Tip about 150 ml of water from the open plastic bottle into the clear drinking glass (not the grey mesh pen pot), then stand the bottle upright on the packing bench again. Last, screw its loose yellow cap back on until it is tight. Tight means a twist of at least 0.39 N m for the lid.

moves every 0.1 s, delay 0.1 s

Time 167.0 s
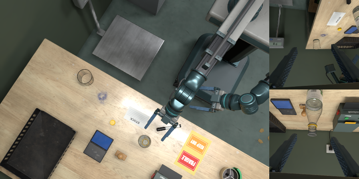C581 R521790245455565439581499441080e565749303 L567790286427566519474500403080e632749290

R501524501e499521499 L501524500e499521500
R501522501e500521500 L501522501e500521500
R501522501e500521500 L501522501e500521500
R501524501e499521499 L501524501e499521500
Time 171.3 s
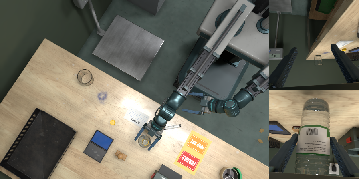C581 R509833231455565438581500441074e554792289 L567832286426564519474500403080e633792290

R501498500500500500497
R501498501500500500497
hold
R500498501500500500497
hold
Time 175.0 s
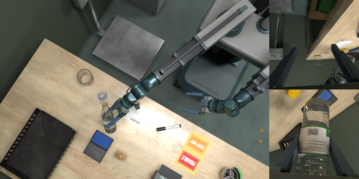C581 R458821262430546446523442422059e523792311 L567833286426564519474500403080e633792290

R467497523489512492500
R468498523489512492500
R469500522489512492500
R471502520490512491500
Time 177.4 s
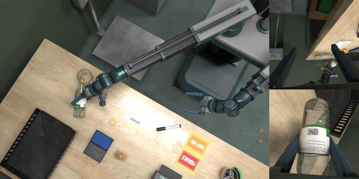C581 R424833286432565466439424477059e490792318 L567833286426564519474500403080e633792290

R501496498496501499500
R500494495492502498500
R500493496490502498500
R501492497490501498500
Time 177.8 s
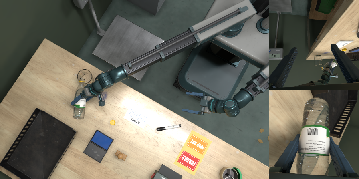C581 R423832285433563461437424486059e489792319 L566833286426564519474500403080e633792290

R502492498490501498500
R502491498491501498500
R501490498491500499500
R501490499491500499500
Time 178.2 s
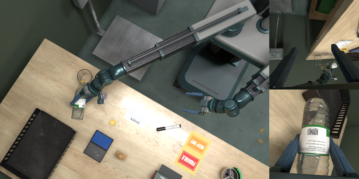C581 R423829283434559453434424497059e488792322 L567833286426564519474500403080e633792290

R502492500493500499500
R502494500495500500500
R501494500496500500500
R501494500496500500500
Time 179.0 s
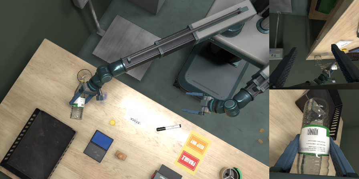C581 R424826283435553446433426508059e488792326 L566833286426564519474500403080e633792290

R501493501496500500500
R502493501496500500500
R502493500497500500500
R502494500497500500500
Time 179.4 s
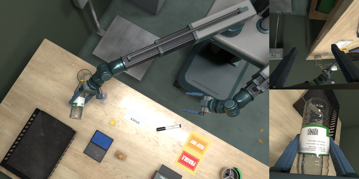C581 R424824283435550443433427512059e488792327 L567833286426564519474500403080e633792290

R501494501497500500500
R501494501497500500500
R502495500
hold
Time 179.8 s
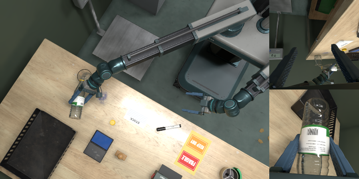C581 R423823283435548441433427515059e488792329 L567833286426564519474500403080e633792290

hold
hold
hold
hold
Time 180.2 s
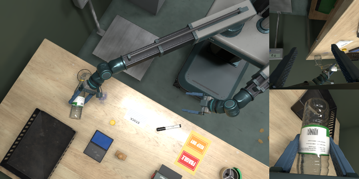C581 R424823283435548441433427514059e488792328 L567833286426564519474500403080e633792290

hold
hold
hold
hold
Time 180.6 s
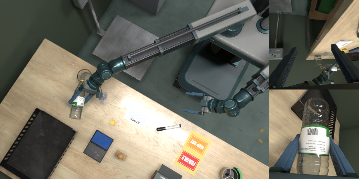C581 R424823283435548441433427514059e488792328 L567833286426564519474500403080e633792290

hold
hold
hold
hold
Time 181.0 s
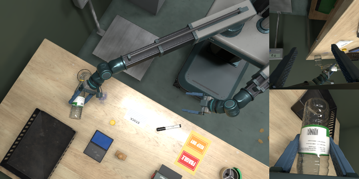C581 R424823283435548441433427514059e488792328 L567833286426564519474500403080e633792290

hold
hold
hold
hold
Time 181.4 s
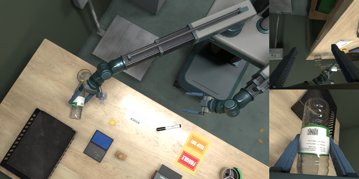C581 R424823283435548441433427514058e488792328 L567833286426564519474500403080e633792290

R501502501504500500497
R501507501508500501497
R501509500510501501497
R501509501510501501497
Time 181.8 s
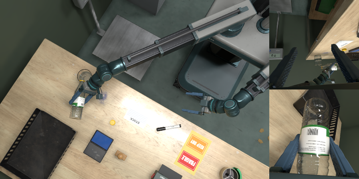C581 R423826283435553446433426507058e488792325 L566833286426564519474500403080e633792290

R502508502510500501497
R502507502510499501497
R501506502510499502497
R501505503510500502497
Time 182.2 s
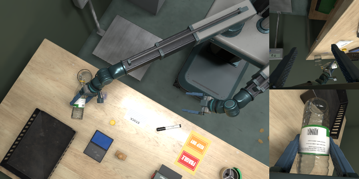C581 R423830283434560455435424495058e488792321 L567833286426564519474500403080e633792290

R502503504510499502497
R502502504510499503497
R501502504510499503497
R501502503509499502497
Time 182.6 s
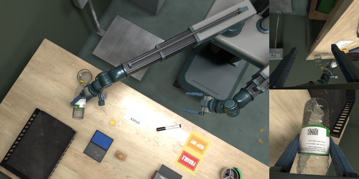C581 R424832285432563463438424484058e489792319 L567833286426564519474500403080e633792290

R501500502505499501497
R502498501502500501497
R502497501500500501497
R501497500499500500497
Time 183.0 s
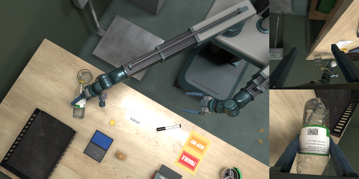C581 R424833285431565467439424478058e489792317 L567833286426564519474500403080e633792290

R501498501499500500497
R501498501500500500497
R501497501500500500497
R502497500500500500497
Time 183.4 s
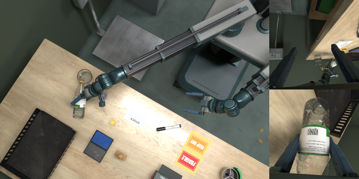C581 R423833286432565466439424478058e489792317 L567833286426564519474500403080e633792290

R502497500500500500497
R501497500500500500497
R501497500500500500497
R501497500502497502497
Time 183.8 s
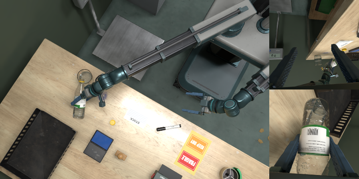C581 R423833286432565467439424478058e489792317 L567833286426564519474500403080e633792290

R502496500505494504497
R503493500508492507497
R505491498509490509497
R508489495509489510497
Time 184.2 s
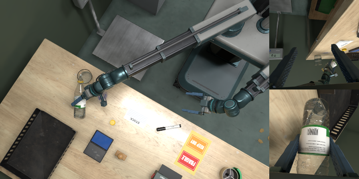C581 R424831285430562465450422462058e491792317 L567833286426564519474500403080e633792290

R511487493508489511497
R515486491508489512497
R518485489508489512497
R521486487507489512497
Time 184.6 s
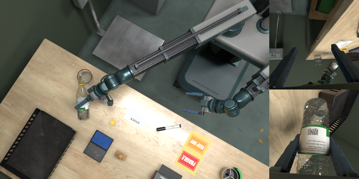C581 R429827282426555461468421447058e496792317 L567833286426564519474500403080e633792290

R523486486507488511497
R526488484508488511497
R528489482508489511500
R530491481509489510500
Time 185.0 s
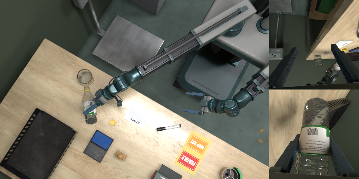C581 R440822274425547454495426433058e509792315 L567833286426564519474500403080e633792290

R532494481510488509500
R534496480510488508500
R535497480510488508500
R535498479510488508500
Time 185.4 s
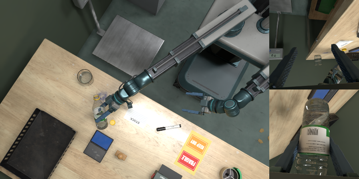C581 R455821265428546448517439423058e521792311 L567833286426564519474500403080e633792290

R536498478510487508500
R536498479509487508500
R536498479509488508500
R536498479509488508497
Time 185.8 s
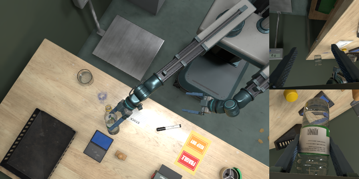C581 R470821255433546441539454420058e532792307 L567833286426564519474500403080e633792290

R535498479509488509497
R535498479509488509497
R534498480509488509497
R533498481509488510497
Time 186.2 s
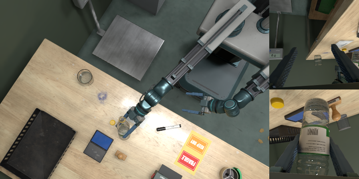C581 R485821245438546436559473424058e542792302 L567833286426564519474500403080e633792290

R532498482509488510497
R532498482508488510497
R533499481508488509497
R534507481510489506497
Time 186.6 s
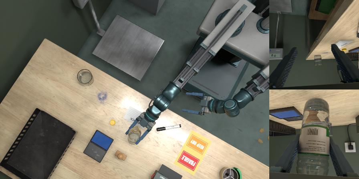C581 R497821238443546432573490432058e549792299 L567833286426564519474500403080e633792290

R532516483512491501497
R523520489512494496497
R513520495510497494497
R506516500508499494497
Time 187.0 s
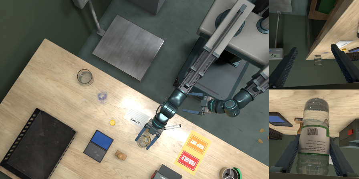C581 R509830231452560436581501441058e555792291 L567833286426564519474500403080e633792290

R503510501505500496497
R501504501502500498497
R501501501501500499497
hold
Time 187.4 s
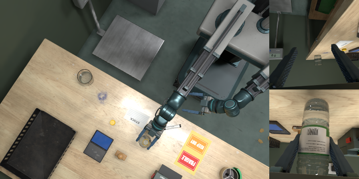C581 R510833231455565439581501441058e554792289 L567832286426564519474500403080e633792290

hold
R501500501500500500522
hold
hold
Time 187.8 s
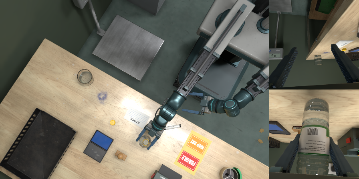C581 R510833231455565439581501441062e554792289 L567832286426564519474500403080e633792290

hold
hold
hold
R502498504
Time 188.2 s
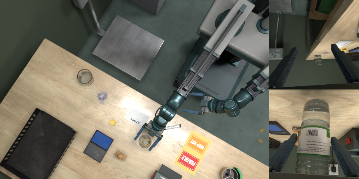C581 R510833231455565439581501441080e554792289 L567833286426564519474500403080e633792290

R508498511
R515498522
R521498537
R515498546500502500495
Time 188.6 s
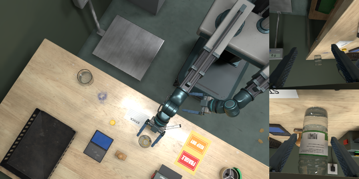C581 R515833241455565439581501441080e560792299 L567833286426564519474500403080e633792290

R493497547499505501500
R470497541499508501500
R454497531499509501500
R446497521499509501500
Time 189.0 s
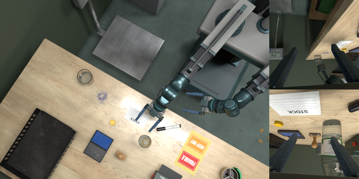C581 R505832258448564443574500433075e555792312 L567832286426564519474500403080e633792290

R442497513499508501495
R442496507499508501500
R444496500499507501495
R452497494499505501500
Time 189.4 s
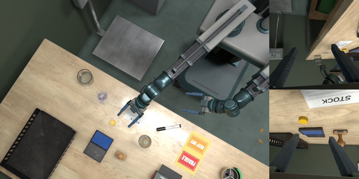C581 R479831262442562448566500425065e535792310 L567832286426564519474500403080e633792290

R466497491500503501495
R480497492500502501500
R493497496500501501496
hold
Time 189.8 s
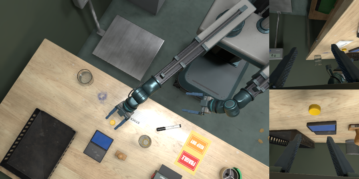C581 R468831258439562450564500423056e526792305 L567833286426564519474500403080e633792290

hold
hold
R501500500 L501500500
R501506500e499508500 L501506500e500508500
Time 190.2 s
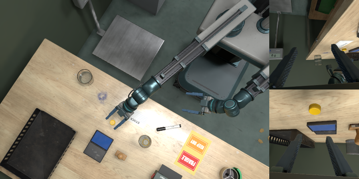C581 R469831258439562450564501423056e527792305 L567833286426564519474500403080e633792290

R501514501e499516500 L501514501e500516500
R501521501e499520500 L501521501e499520500
R501523501e498522500 L501524501e499522500
R501521500499500500500e499522500 L501522500e500522500
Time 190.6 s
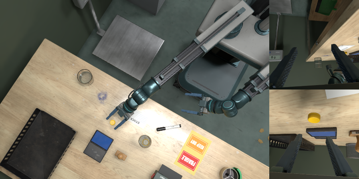C581 R469840258440562450564500423056e526801305 L567841286426565519474500403080e633801290

R501515500e500518501 L501515500e501518500
R501506501e500509500 L501506501e501509500
L501500501
hold
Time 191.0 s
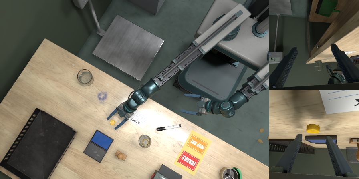C581 R469844258440562450564500423056e526805305 L567846286426564519474500403080e633805290

hold
hold
R501504502502500498500
R500510503505500495500
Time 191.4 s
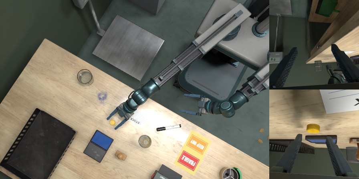C581 R469845259440563451564500423056e526805305 L567846286426564519474500403080e633805290

R500510503505500495500
R501508502503500496500
R501504501502500497500
R501500501
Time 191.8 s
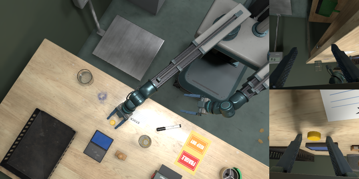C581 R468849259445570454564500423056e523805303 L567846286426564519474500403080e633805290

hold
R501498501500500500460
R501498500500500500460
R501498500500500500460
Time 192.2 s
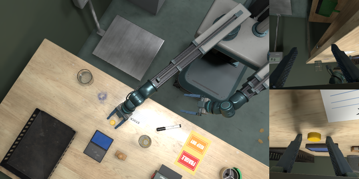C581 R468849259445570454564500423056e523805303 L567846286426564519474500403080e633805290

hold
hold
R501498501500500500460
R501498501500500500469
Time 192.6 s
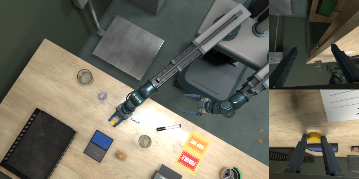C581 R468849259445570454564500423031e523805303 L567846286426564519474500403080e633805290

hold
hold
hold
hold
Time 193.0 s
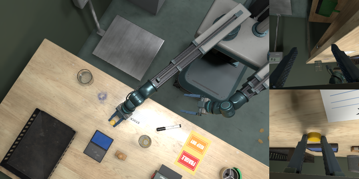C581 R468849259445570454564500423030e523805303 L567846286426564519474500403080e633805290

hold
hold
hold
hold
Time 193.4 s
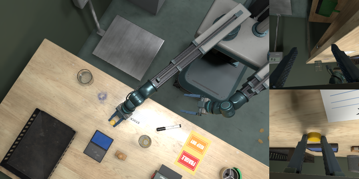C581 R468849259445570454564500423030e523805303 L567846286426564519474500403080e633805290

R500498501
hold
hold
hold
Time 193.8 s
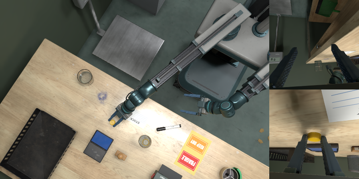C581 R468849259445570454564500423030e523805303 L567846286426564519474500403080e633805290

R501497500 L501497501
R501493500e501495500 L501494501e501495500
R501487501e501490500 L501488501e500490500
R501482501e501484501 L501483500e500484500
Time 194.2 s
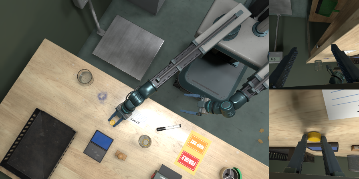C581 R468847259445570454564500423030e523803303 L567843286426564519474500403080e633803290

R501477501e501481501 L501478500e501481500
R501473500e502479501 L501474500e502479500
R501469500e504478502 L501469501e504478500
R501470500500500500500e503479502 L501470501e503479500
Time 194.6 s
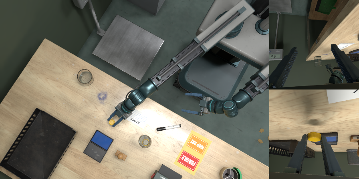C581 R468837259444569454564500423030e523794303 L567833286425563520474500403080e633794290

R501472501e502479501 L501474501e501479500
R501473501e501479501 L501474501e501479500
R501473501e501479500 L501473501e501479500
R501474501e501479500 L501474500e501479500
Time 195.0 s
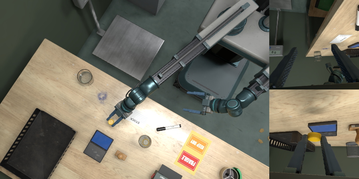C581 R468827259444568453564500423030e524784304 L567823286425563520474500403080e633784290

R501474501e500479500 L501475500e500479500
R501473500e501479500 L501473501e501479500
R502473500e501479500 L501474501e501479500
R502473501e501479500 L501474501e501479500
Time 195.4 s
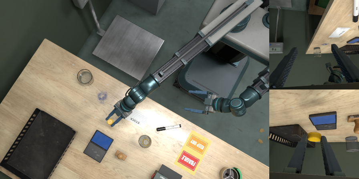C581 R468817259444568453564500423030e524774304 L567813286425563520474500403080e633774290

R501473501e500479500 L501474501e501479500
R501474501e500479500 L501474501e501479500
R501474501e500479500 L501474501e501479500
R501474501e500479500 L501474501e501479500
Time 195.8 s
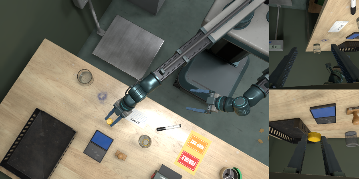C581 R468807259444568453564500423030e524764304 L567803286425563520474500403080e633764290

R501475500e499479499 L502476501e500479500
R501479500e498479498 L502480501e498479500
R501485501e498484498 L501485501e498484500
R501491501e500493500 L501492500e499493500
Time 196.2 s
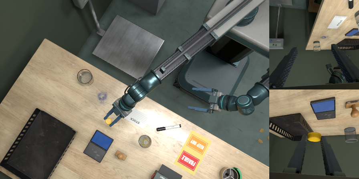C581 R468799259445570454564500423030e523755303 L567795286426564520474500403080e633755290

hold
hold
hold
hold
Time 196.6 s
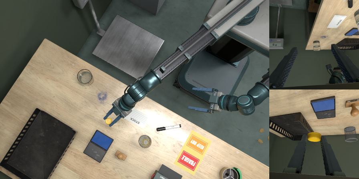C581 R468798259445570454564500423030e523754303 L567795286426564519474500403080e633754290

R507496496499492501500 L501498497500499500500
R514493491498484502500 L501498493500498500500
R520492487497475503500 L502499487500496500500
R526492483497469502500 L503499481500495500500
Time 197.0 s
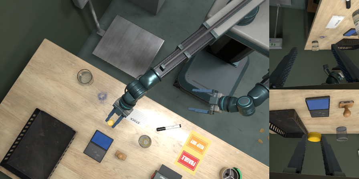C581 R473797255455567441580500439030e522754307 L567795282425564517478500403080e633754288

R529493482497466502500 L502498476500494500500
R530494482497465501500 L502498472500493500500
R530495483498465500500 L503499471500493500500
R531495483498465500500 L503499471500493500500
